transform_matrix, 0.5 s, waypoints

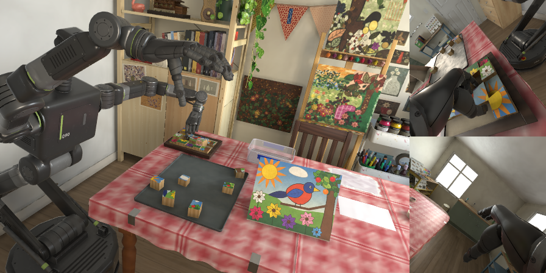R 749 -242 551, 63 8 -77, 76 15 63, 96, tips 15 -12 123, 21 106 124, 4 106 125, -13 107 122, -28 104 102. L 381 561 43, 0 -1 -100, -11 99 -1, 33, tips 15 -13 124, 15 -80 125, 7 -43 74, -10 -42 62, -22 -40 57. Base. Camera 960 -785 702, -31 86 -41, 91 39 12
right matrix: -0.167 0.758 0.631 0.749 0.985 0.153 0.077 -0.242 -0.038 0.634 -0.772 0.551; gripper: 0.096; thumb: 0.015 -0.012 0.123; index: 0.021 0.106 0.124; middle: 0.004 0.106 0.125; ring: -0.013 0.107 0.122; little: -0.028 0.104 0.102
left matrix: -0.994 -0.109 0.000 0.381 -0.109 0.994 -0.008 0.561 0.000 -0.008 -1.000 0.043; gripper: 0.033; thumb: 0.015 -0.013 0.124; index: 0.015 -0.080 0.125; middle: 0.007 -0.043 0.074; ring: -0.010 -0.042 0.062; little: -0.022 -0.040 0.057
base: 0.000 0.000 0.000

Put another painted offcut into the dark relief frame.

right matrix: -0.167 0.758 0.631 0.749 0.985 0.153 0.077 -0.242 -0.039 0.634 -0.772 0.551
left matrix: -0.978 -0.211 0.004 0.425 -0.211 0.978 0.001 0.535 -0.004 0.001 -1.000 0.087; gripper: 0.029; thumb: 0.015 -0.017 0.124; index: 0.015 -0.076 0.125; middle: 0.007 -0.043 0.073; ring: -0.010 -0.040 0.066; little: -0.021 -0.039 0.059
